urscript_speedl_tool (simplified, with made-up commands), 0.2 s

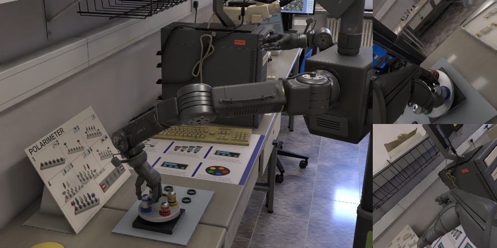R 311 400 1893, -89 15 -42, -42 6 91, 81, tips 13 -10 103, 18 89 104, 3 90 105, -11 90 102, -24 88 86. L -123 770 1361, -18 98 6, -94 -19 29, 23, tips 13 -21 105, 20 -57 105, 4 -57 105, -9 -36 47, -18 -35 42. Base. Camera 871, 0 36 93, 100 0 0

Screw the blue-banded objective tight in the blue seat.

right: speedl(in_tool([0.000, 0.000, 0.000, 0.00, 0.00, 0.00]), a=5)
right: rq_move(0)
right: set_thumb([0.000, 0.000, 0.000])
right: set_index([0.000, 0.000, 0.000])
right: set_middle([0.000, 0.000, 0.000])
right: set_ring([0.000, 0.000, 0.000])
right: set_little([0.000, 0.000, 0.000])
left: speedl(in_tool([0.000, -0.002, 0.004, 0.00, 0.37, -1.90]), a=5)
left: rq_move(165)
left: set_thumb([0.004, 0.020, 0.001])
left: set_index([0.001, -0.016, 0.000])
left: set_middle([0.000, -0.017, 0.000])
left: set_ring([0.000, 0.000, 0.000])
left: set_little([0.000, 0.000, 0.000])
set_base([0.000, 0.000, 0.00])
